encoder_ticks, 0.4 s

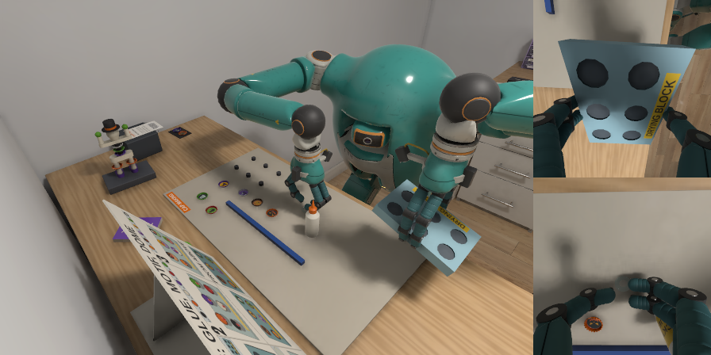R joints 113 34 -69 102 91 -96 0, 427 34 25, -1 -1 -100, -4 100 -1, 15, tips 0 -17 129, 12 15 131, -12 15 131. L joints 120 100 -72 123 -67 97 -127, 397 308 139, -1 0 -100, -100 0 1, 106, tips 0 62 146, 12 -61 147, -12 -60 147. Torso joints 380. Base. Camera 880 443 557, -51 -63 -59, -75 66 -5
3330,2438,1267,3209,3087,960,2045,15,0,-17,129,12,15,131,-12,15,131,3413,3187,1234,3450,1291,3148,598,106,0,62,146,12,-61,147,-12,-60,147,380,0,0,2048

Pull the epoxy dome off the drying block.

3324,2440,1265,3213,3081,965,2046,21,0,-20,130,12,19,131,-12,19,131,3416,3187,1236,3448,1294,3152,599,91,0,34,147,12,-37,148,-12,-36,148,380,0,0,2048
